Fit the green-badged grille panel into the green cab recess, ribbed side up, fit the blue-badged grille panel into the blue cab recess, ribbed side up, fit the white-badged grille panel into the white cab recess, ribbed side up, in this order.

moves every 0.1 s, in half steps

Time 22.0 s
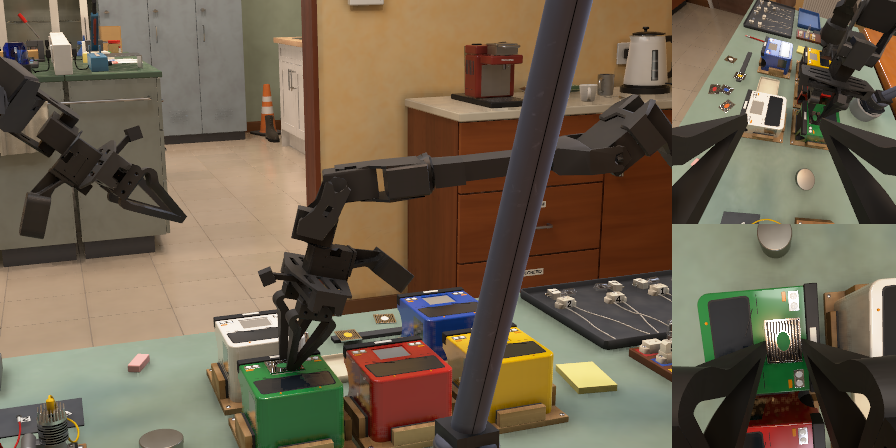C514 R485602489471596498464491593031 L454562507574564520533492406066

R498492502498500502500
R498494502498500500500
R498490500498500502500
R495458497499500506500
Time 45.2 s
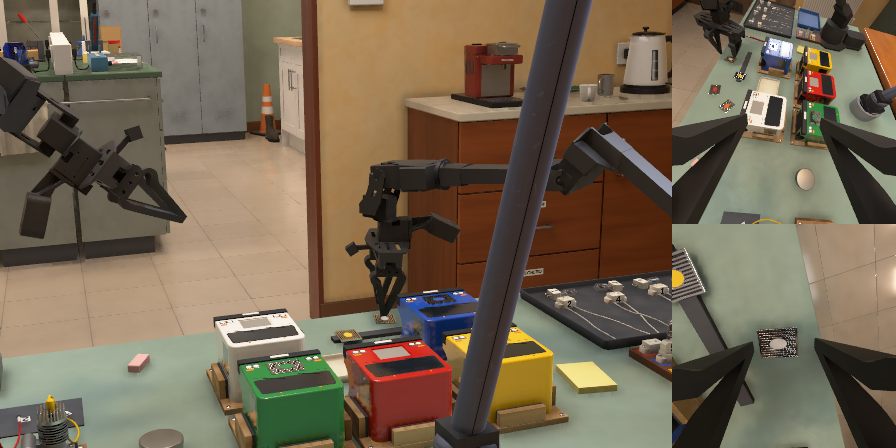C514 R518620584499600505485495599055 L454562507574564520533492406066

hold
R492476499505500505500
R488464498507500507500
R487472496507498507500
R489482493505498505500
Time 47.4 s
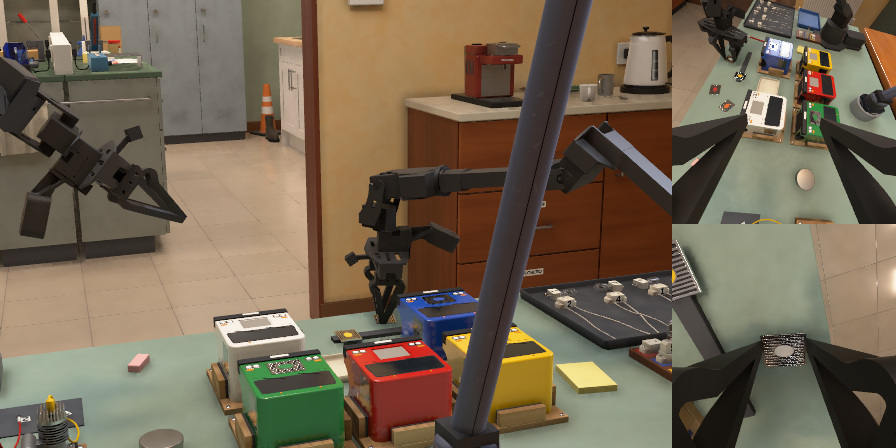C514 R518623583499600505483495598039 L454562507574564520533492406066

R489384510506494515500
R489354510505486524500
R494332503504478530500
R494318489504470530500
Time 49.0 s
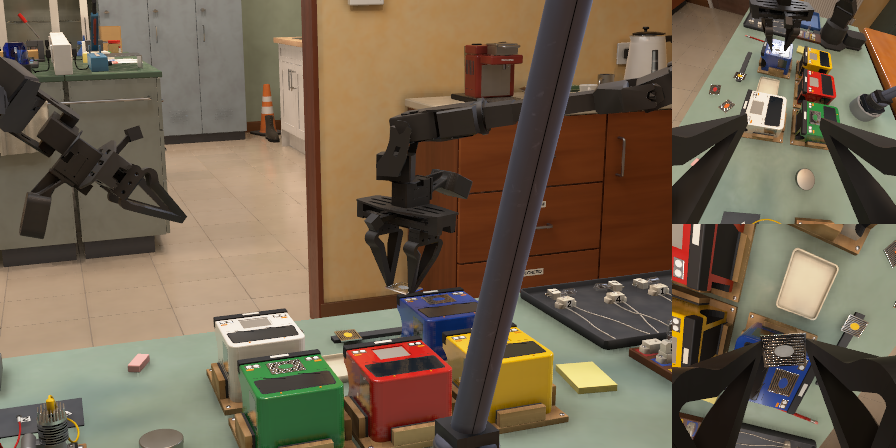C514 R521595533497600504426495567039 L454562507574564520533492406066

R507464360503460508500
R507464358503460508500
R507464360503462508500
R506464370501464510500
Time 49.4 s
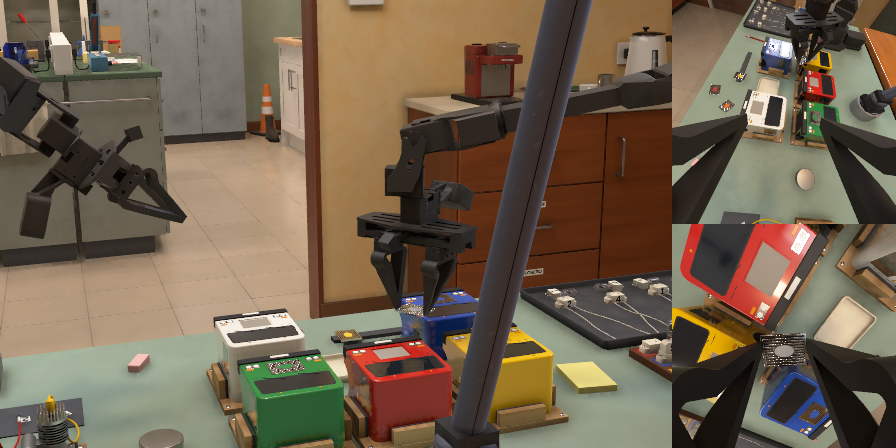C514 R523595511498600503414496550039 L454562507574564520533492406066

R505464386501468510500
R504464411501474510500
R503462435501480508500
R502462459
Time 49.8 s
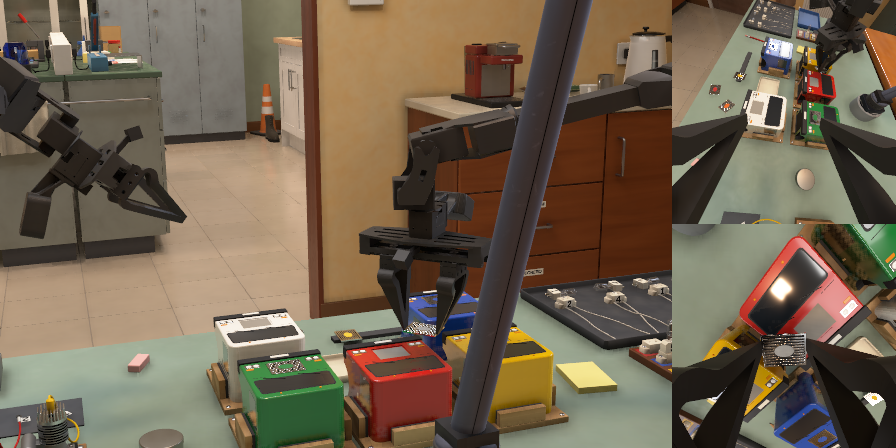C514 R524595496497600503407496537039 L454562507574564520533492406066

R501462478499492508500
R501462490
hold
hold
R491476491501500506500
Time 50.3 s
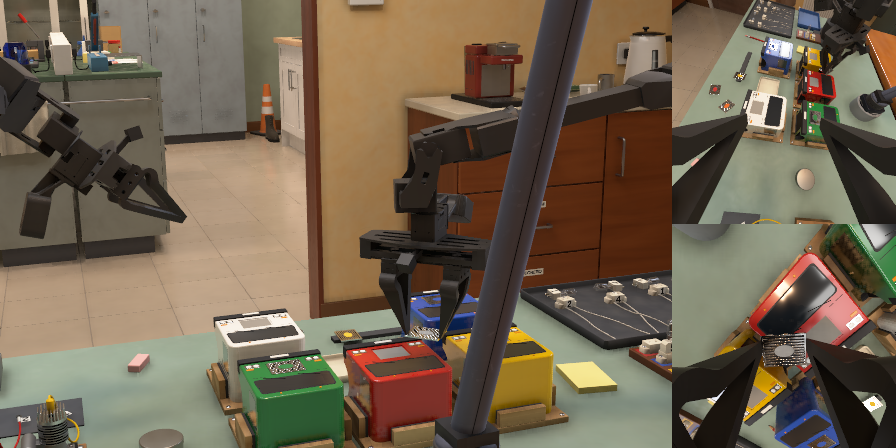C514 R524595493498600503406497534039 L454562507574564520533492406066

R482488484
R468498474
R461512465501498506500
R459520463
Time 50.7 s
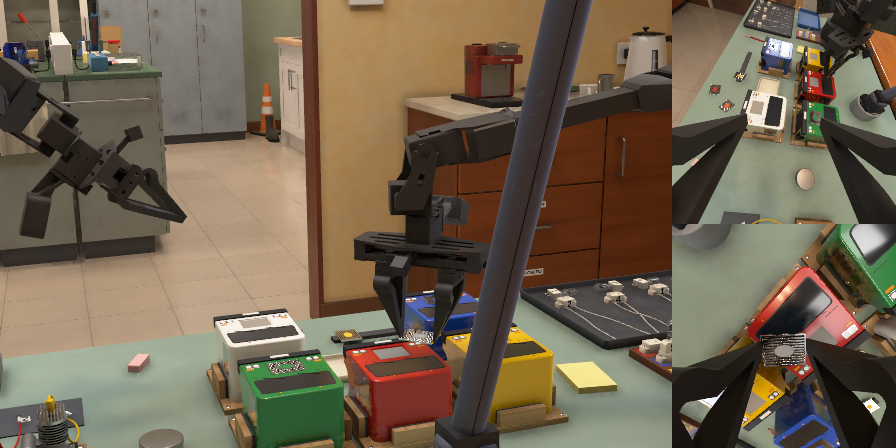C514 R522596491497600503406496534039 L454562507574564520533492406066

R465520466501496504500
R477520479
R488518489502498502500
R494514499502500502500
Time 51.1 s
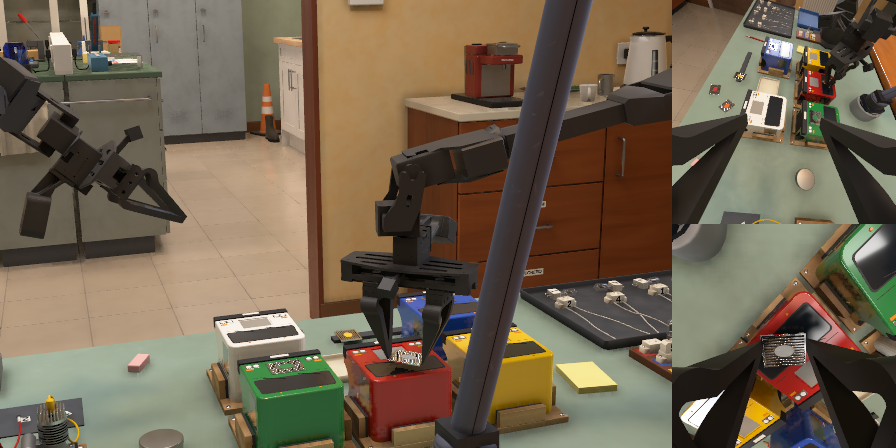C514 R518600487497600504406496533039 L454562507574564520533492406066

R497512505
R497510505
R497508505
hold
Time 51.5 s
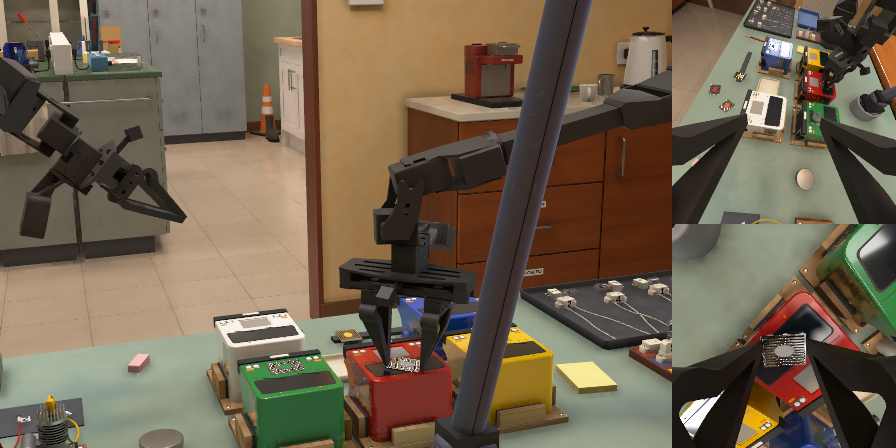C514 R518602487497600504406495533039 L454562507574564520533492406066

R499502504
hold
hold
R500502500498502500512
R499502496
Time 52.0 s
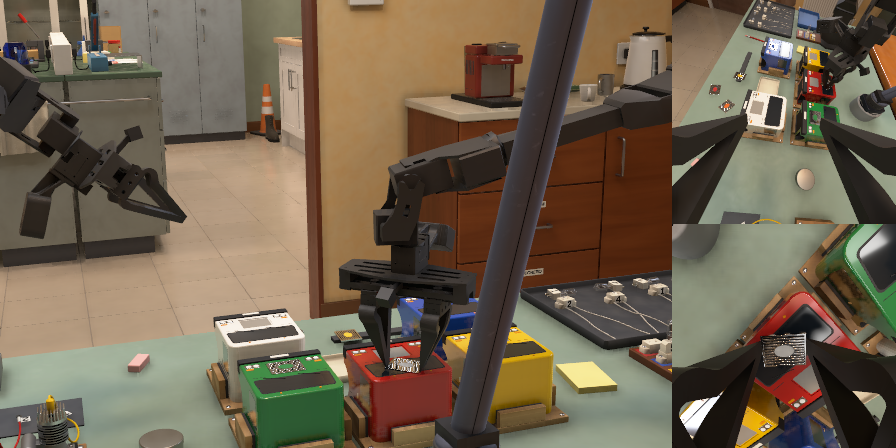C514 R518603487496600504406495533043 L454562507574564520533492406066

R501502494498500500500
R505498491
R501472496499498504500
R500444498497498508500
R498430500
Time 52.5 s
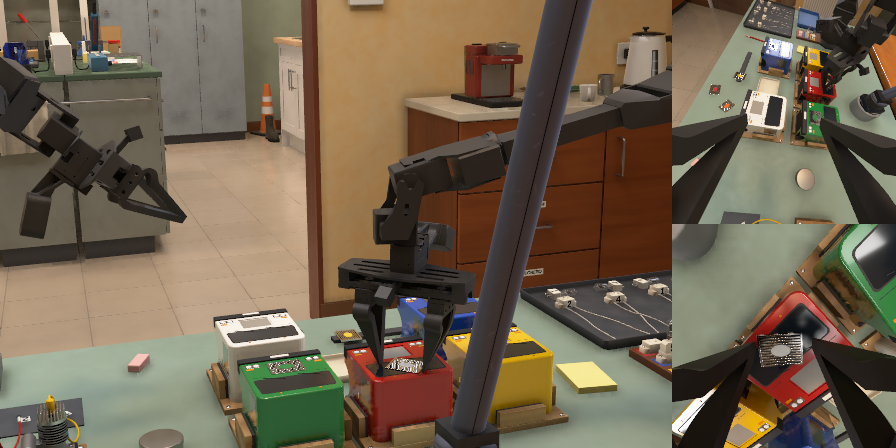C514 R518602487496600504406495533051 L454562507574564520533492406066

R494420501498500512500
R490418503
R490426503
hold
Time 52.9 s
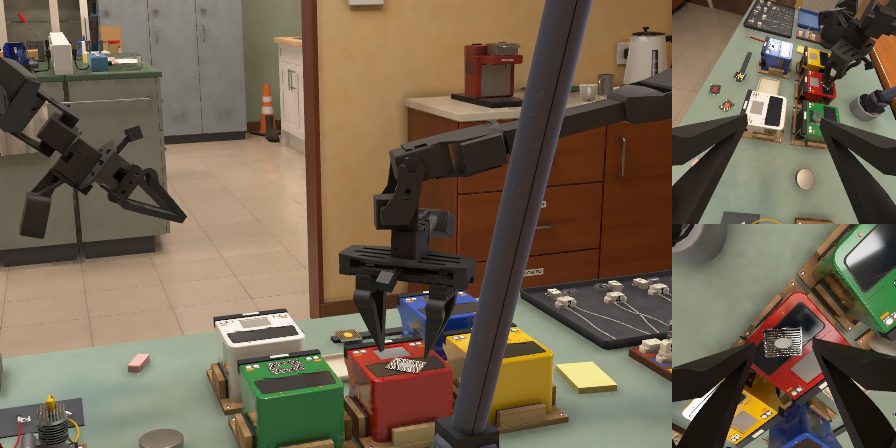C514 R518598487496600504406495533051 L454562507574564520533492406066

hold
hold
hold
R499432506496504513515 L516496498503504504482
R510414515492510513500 L536508495501510510500
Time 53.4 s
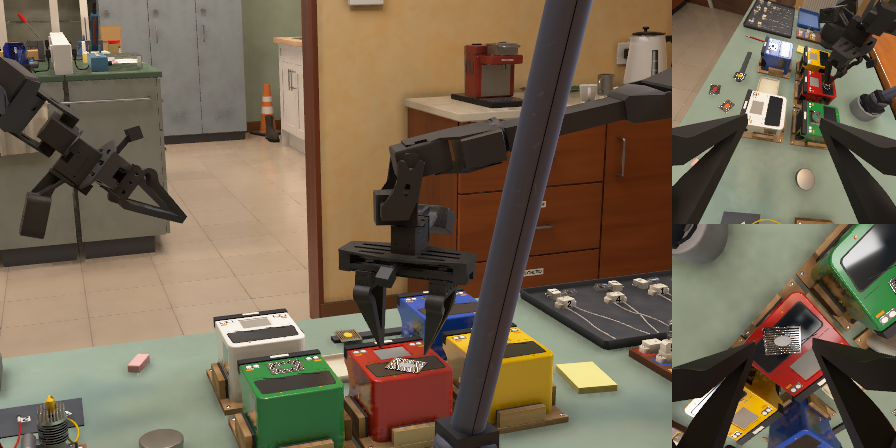C514 R518597487496600503406495533053 L454562507574565520532492406061

R537402533484518516500 L563520487501520520500
R566404554478524517500 L584528482502528528500
R593418572472530518500 L598534478502532532500
R606430582472532520500 L604536478505534534500
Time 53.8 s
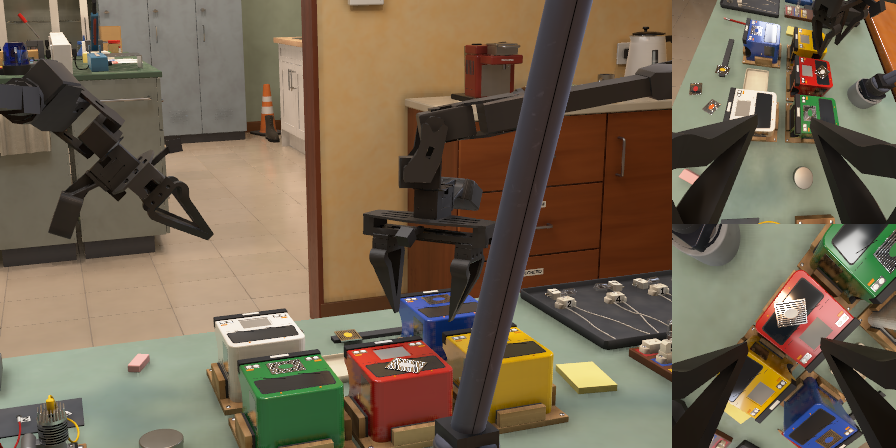C514 R526588494493600494410496543066 L464567504566574510521494402048

R611434586471534522500 L606538477507536533500
R611436586473534524500 L606538475509536533500
R613440585473534524500 L605538471511538533500
R613444585475534524500 L605538469511538533500
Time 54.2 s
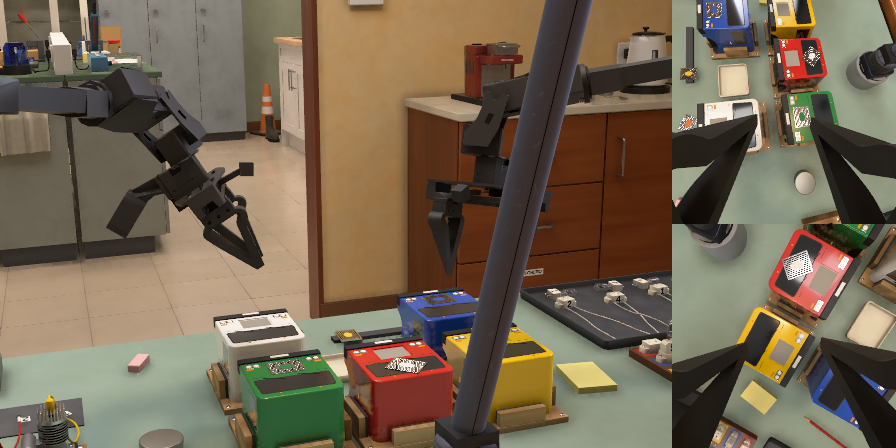C514 R543582507484597481419498559066 L480575500552585500503498400048

R611446586475534526500 L605538471513538533500
R608450584477534525500 L605538471515538532500
R601454577479532525500 L605538473515540532500
R590458566483528523500 L606538475516540530500
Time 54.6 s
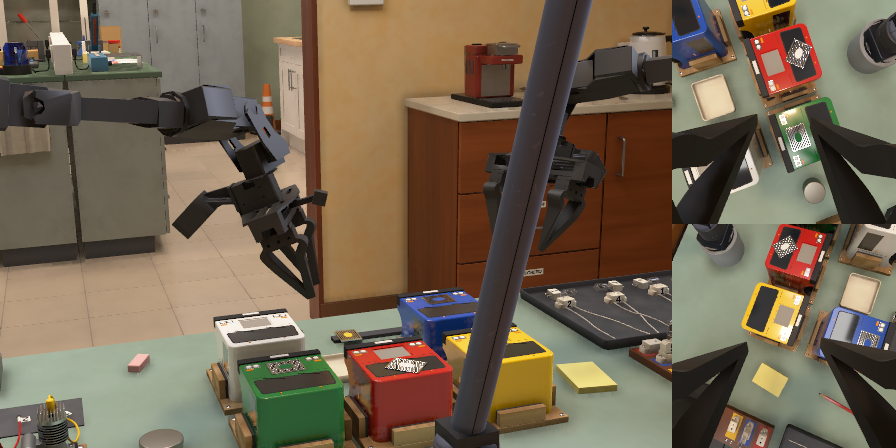C514 R557577519471592473429498570066 L493582496537593496485501401048

R574464550486524518500 L600534478516536528500
R556470537492518515500 L590528482517532524500
R537476523495512511500 L572518484515526518500
R524480513 L555510488512520513500
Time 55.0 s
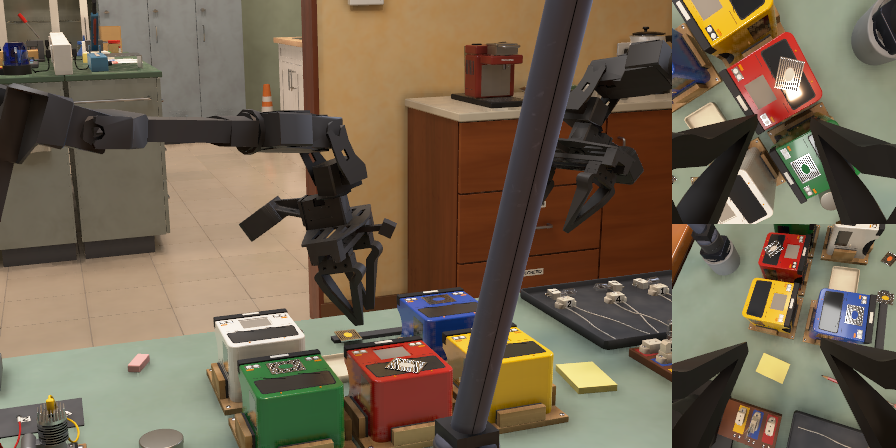C514 R569574528461587470439500579066 L509589492520598497465505407048

L537502493
R508484499501502506500 L524494497506506503500
L514490500
R503486495503500506500
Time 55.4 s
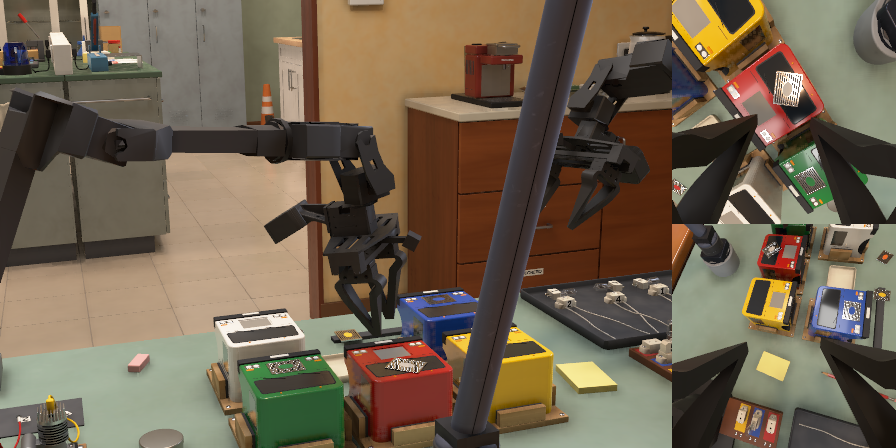C514 R570574529460586470440500580066 L513592491515599499460505409048

hold
hold
L521488493499504496497
L536492485497508496500
